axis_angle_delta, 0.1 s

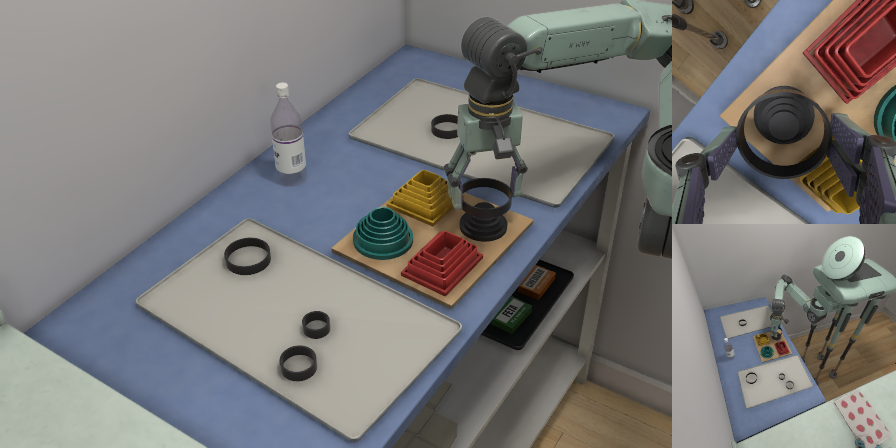R 530 -28 82, -1 0 -100, 72 69 0, 83. Base. Camera 49 944 883, 49 -61 -62, -81 -59 -6

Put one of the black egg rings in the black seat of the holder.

position: -0.1 0.0 -0.9; gripper: 7.7
base: 0.0 0.0 0.0
